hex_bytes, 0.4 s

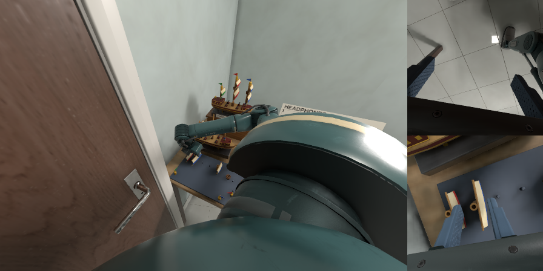R -45 538 474, 18 92 33, 84 3 -55, 36. L -315 545 -375, 0 100 -2, 66 1 75, 110. Base. Head -49 41. Camera 622, 0 66 75, 100 0 0

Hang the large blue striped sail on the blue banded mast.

7BC8088A682480780EAD0800800800800800800000800800800800800
